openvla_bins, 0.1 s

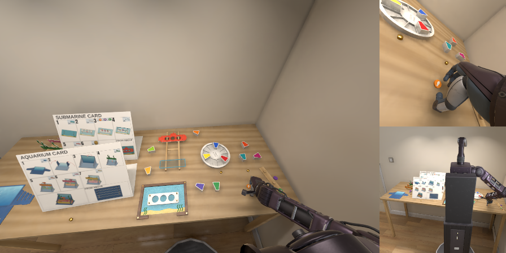R 316 321 724, 0 70 71, 30 -68 67, 18, tips 14 18 91, 14 60 92, 5 37 62, -9 34 56, -18 33 50. Base. Camera 764, 0 -70 -71

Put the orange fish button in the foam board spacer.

129 127 132 128 128 128 59 128 128 128 128 128 128 128 128 128 128 128 128 128 128 128 128 128 128
